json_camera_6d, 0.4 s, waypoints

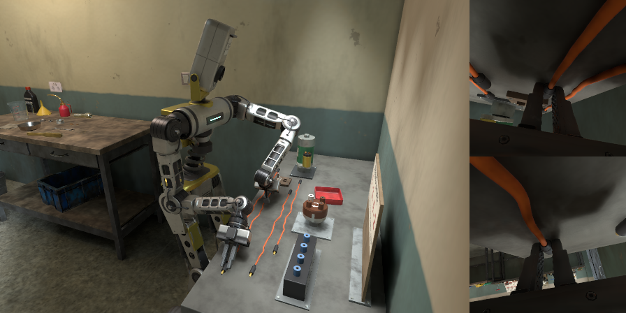R -28 358 990, -28 86 -42, 93 12 -35, 13. L 178 167 1457, 28 38 88, -93 -12 35, 13. Base. Camera 717, -1 -93 -37
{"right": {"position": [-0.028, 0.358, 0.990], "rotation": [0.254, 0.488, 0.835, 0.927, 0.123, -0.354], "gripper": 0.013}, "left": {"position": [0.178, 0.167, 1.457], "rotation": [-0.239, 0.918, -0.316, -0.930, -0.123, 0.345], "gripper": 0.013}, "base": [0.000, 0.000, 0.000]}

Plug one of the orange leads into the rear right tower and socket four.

{"right": {"position": [-0.004, 0.308, 0.951], "rotation": [0.584, 0.427, 0.690, 0.788, -0.098, -0.607], "gripper": 0.000}, "left": {"position": [0.200, 0.118, 1.413], "rotation": [0.005, 0.875, -0.484, -0.914, 0.200, 0.353], "gripper": 0.000}, "base": [0.000, 0.000, 0.000]}
